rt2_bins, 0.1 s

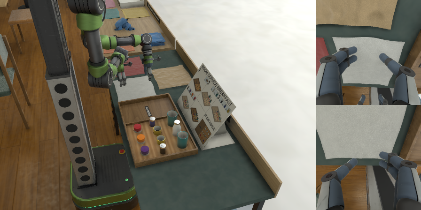R 202 160 87, 1 -7 -100, 20 -98 7, 51, tips 0 -35 145, 12 33 146, -12 33 147. L 391 195 83, 0 1 -100, 2 -100 -1, 52, tips 0 35 146, 12 -34 147, -12 -34 147. Base. Camera 105 -1379 1135, 17 76 -63, 98 -22 -1

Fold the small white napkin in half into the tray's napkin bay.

0 127 132 125 130 128 120 151 128 128 128 128 128 128 128 128 128 128 128 126 128 129 127 153 128 127 128 128 128 128 128 128 128 128 128 128
